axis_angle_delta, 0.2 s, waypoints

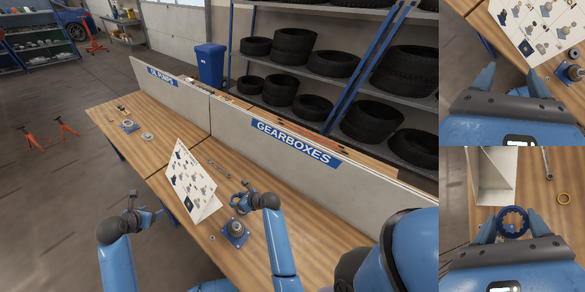R 463 -157 197, 49 39 -78, 63 -78 1, 65. L 430 219 275, 54 -19 -82, -33 -94 0, 68. Base. Camera 111 -13 947, 69 -11 -71, -16 -99 0

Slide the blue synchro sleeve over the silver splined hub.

right position: -4.7 1.0 -1.4; rotation: 0.01 -0.01 1.00 3.2; gripper: 5.6
left position: 0.0 0.0 0.0
base: 0.0 0.0 0.0
